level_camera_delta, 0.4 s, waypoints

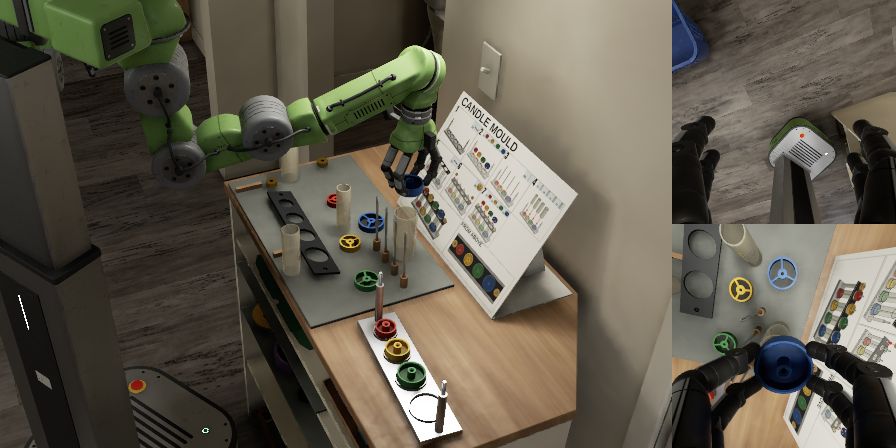R 154 1013 1452, -2 100 0, 78 1 63, 41, tips 19 -29 146, 18 28 146, -18 29 146, -18 -29 146. L -689 1046 1991, 0 100 0, 100 0 2, 126, tips 18 74 147, 18 -74 147, -18 -74 147, -18 74 147. Base. Camera 1200, 0 61 79, 100 0 0

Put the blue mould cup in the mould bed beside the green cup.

R525500342499500499485t500510498i500486496m500486496r500513497 L500500500500500500500 B500500500
